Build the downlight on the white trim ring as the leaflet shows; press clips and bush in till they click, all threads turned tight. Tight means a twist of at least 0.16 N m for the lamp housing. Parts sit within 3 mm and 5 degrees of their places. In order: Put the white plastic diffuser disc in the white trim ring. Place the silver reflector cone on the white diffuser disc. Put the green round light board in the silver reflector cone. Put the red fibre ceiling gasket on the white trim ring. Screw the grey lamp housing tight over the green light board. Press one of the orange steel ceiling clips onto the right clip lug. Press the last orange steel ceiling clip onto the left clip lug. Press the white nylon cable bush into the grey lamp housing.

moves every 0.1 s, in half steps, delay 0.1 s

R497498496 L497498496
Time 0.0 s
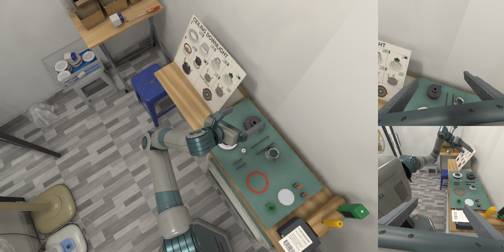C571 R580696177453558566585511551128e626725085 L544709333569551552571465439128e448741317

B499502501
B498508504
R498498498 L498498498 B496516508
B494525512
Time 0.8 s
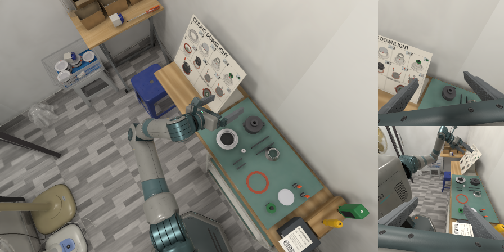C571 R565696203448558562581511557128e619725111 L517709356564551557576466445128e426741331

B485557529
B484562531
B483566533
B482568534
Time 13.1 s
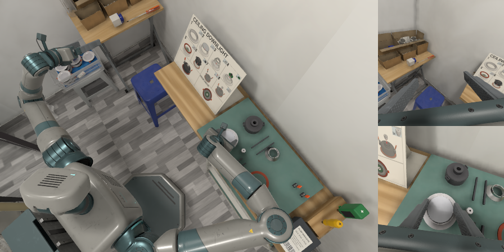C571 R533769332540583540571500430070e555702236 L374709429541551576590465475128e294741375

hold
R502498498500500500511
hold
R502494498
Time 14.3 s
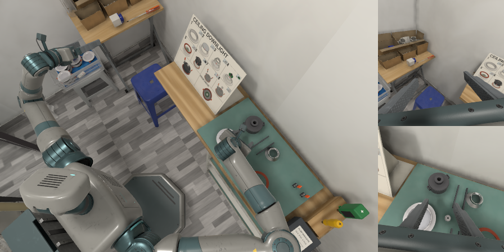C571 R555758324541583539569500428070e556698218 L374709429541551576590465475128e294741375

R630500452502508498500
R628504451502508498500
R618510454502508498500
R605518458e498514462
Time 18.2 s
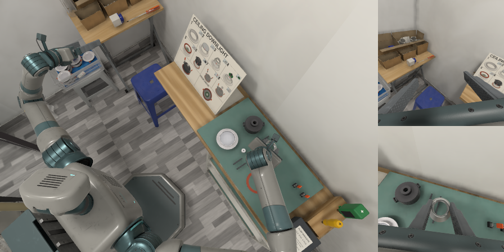C571 R574755317543582539567500426048e556699206 L374709429541551576590465475128e294741375

R377486542500486500500e500480561
R375494543500486500500e499480567
R375500543500486502500e498486571
R377504542500484502500e496488574
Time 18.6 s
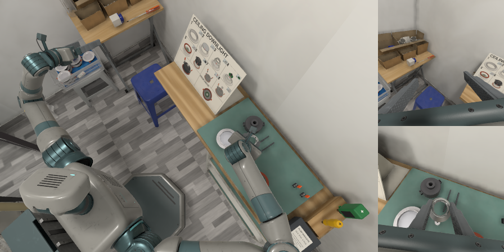C571 R552753325540581542573500431048e556696217 L374709429541551576590465475128e294741375

R386512537500488502500
R402518530500492500500
R429524522
R457526511
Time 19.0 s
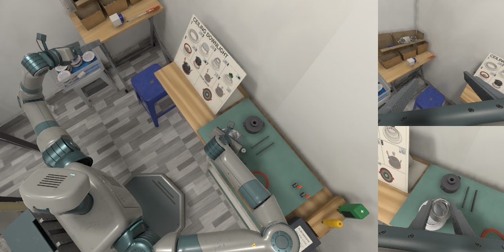C571 R534757331538581544576500435048e555696229 L374709429541551576590465475128e294741375

R480518503500498502500
hold
hold
R500500498
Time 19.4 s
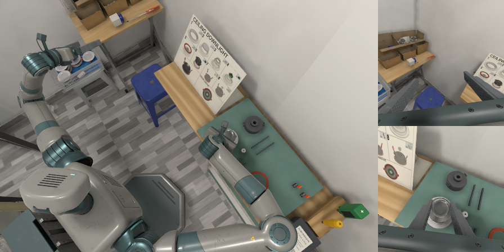C571 R533758331537582544577500436048e555697231 L374709429541551576590465475128e294741375

hold
hold
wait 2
R501498496
hold
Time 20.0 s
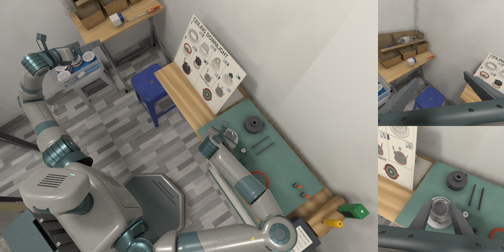C571 R533759332537582544577500436048e555697231 L374709429541551576590465475128e294741375

hold
hold
R499514496
R499530496
R499538496
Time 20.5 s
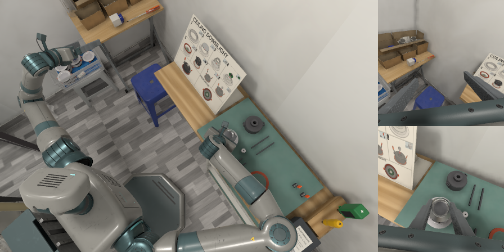C571 R533760331537582544577500436048e555699231 L374709429541551576590465475128e294741375

R501536496
R499528496
R499524496
hold
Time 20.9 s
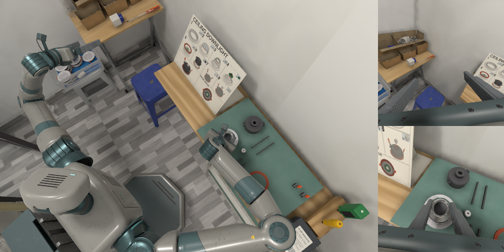C571 R533766331537582544577500436048e556703231 L374709429541551576590465475128e294741375

R500506498
hold
hold
hold
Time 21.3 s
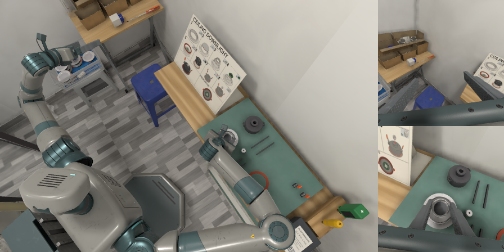C571 R533767331537582544577500436048e556703231 L374709429541551576590465475128e294741375

R500498498500500500512
hold
hold
R501498496
R501494496e497490505
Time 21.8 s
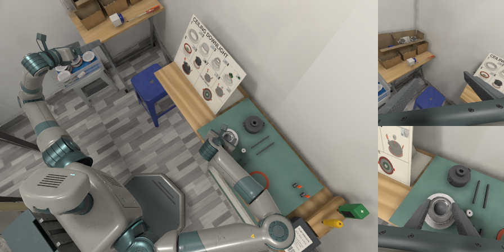C571 R533767331537582544577500436060e556703232 L374709429541551576590465475128e294741375

R503478493
R506458487
R521448458500502500500
R540450422500506500492
